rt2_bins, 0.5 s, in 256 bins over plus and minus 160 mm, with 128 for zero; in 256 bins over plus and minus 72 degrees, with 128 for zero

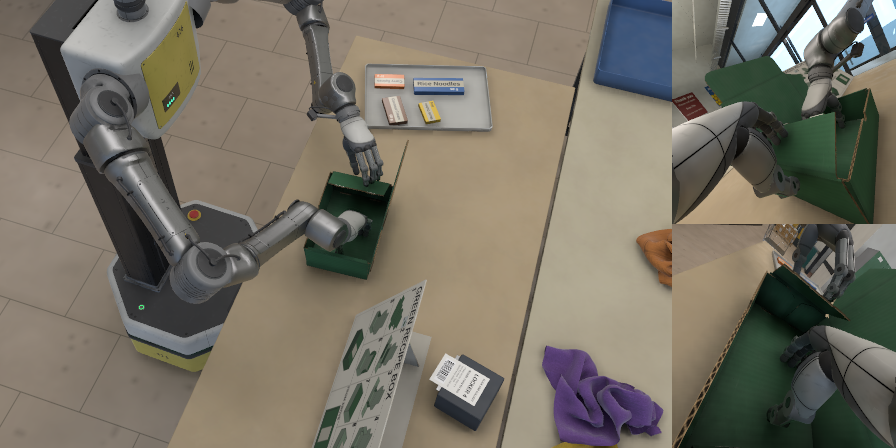R 576 -51 18, 6 1 -100, 18 98 2, 71, tips 11 5 134, 25 92 135, 7 93 135, -11 95 131. L 554 104 103, 32 -40 -86, -65 57 -50, 63, tips 12 -12 134, 25 -94 135, 6 -89 135, -11 -91 131. Base. Camera 905 -1062 1713, -19 52 -83, 94 35 1

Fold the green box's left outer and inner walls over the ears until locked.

0 128 128 128 128 128 128 89 128 128 128 128 128 128 128 128 128 128 128 128 133 122 121 153 120 96 106 128 128 128 128 131 129 128 128 128 128 128 128 128 128 128
